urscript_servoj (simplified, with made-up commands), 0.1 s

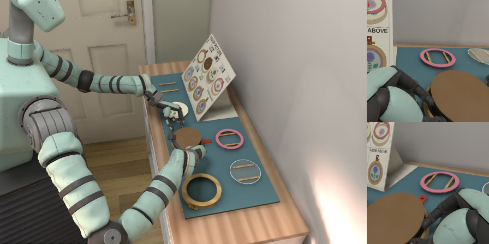R joints 8 63 2 117 86 -47 64, 506 -287 50, 8 75 -66, 97 -20 -11, 9, tips 13 24 105, 13 55 105, 5 37 63. L joints 60 11 -43 92 51 -66 91, 528 -169 52, -22 -72 -66, -97 20 11, 11, tips 13 -23 104, 13 -56 105, 6 -37 63. Torso joints 101. Base. Camera 63 -907 884, 41 61 -68, 84 -55 1
right: servoj([0.1444, 1.1016, 0.0301, 2.0498, 1.5008, -0.8254, 1.1156])
right: rq_move(226)
right: set_thumb([0.013, 0.024, 0.105])
right: set_index([0.013, 0.055, 0.105])
right: set_middle([0.005, 0.037, 0.063])
left: servoj([1.0498, 0.1979, -0.7482, 1.6118, 0.8834, -1.1558, 1.5798])
left: rq_move(221)
left: set_thumb([0.013, -0.023, 0.104])
left: set_index([0.013, -0.056, 0.105])
left: set_middle([0.006, -0.037, 0.063])
set_torso([0.101])
set_base([0.000, 0.000, 0.0000])

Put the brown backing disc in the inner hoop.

right: servoj([0.1461, 1.1009, 0.0284, 2.0510, 1.5015, -0.8252, 1.1154])
right: rq_move(225)
right: set_middle([0.005, 0.036, 0.063])
left: servoj([1.0511, 0.1962, -0.7492, 1.6096, 0.8842, -1.1542, 1.5781])
left: rq_move(222)
left: set_index([0.013, -0.055, 0.105])
